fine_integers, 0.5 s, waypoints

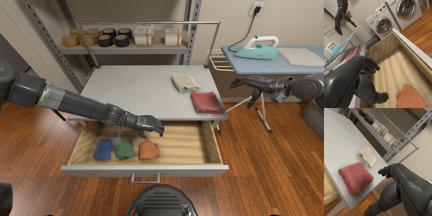R 495 -357 974, 21 12 -97, 86 46 24, 96, tips 16 -12 123, 21 104 125, 4 106 125, -13 107 121, -28 104 103. L 373 42 830, 3 -22 -97, -9 97 -23, 62, tips 15 -8 124, 21 -85 125, 4 -86 125, -12 -86 122, -27 -88 109. Base. Head 0 49. Camera 87 -2 1386, 63 0 -77, 0 -100 0
49473,-35690,97361,15440,25711,3186,9600,1557,-1170,12314,2091,10404,12479,428,10626,12524,-1260,10702,12145,-2779,10383,10252,37272,4216,83029,-1407,31012,-3552,6248,1521,-802,12434,2090,-8536,12509,368,-8564,12518,-1217,-8605,12153,-2720,-8789,10887,0,0,0,-14,8486

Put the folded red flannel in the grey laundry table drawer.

49452,-35682,97377,15438,25709,3185,9595,1550,-1187,12357,2091,10567,12458,433,10645,12521,-1254,10698,12149,-2793,10440,10218,38712,2701,85567,-1875,30962,-3743,6329,1528,-816,12436,2084,-8535,12493,419,-8533,12540,-1213,-8610,12149,-2712,-8796,10884,60,-35,-1,-14,8482
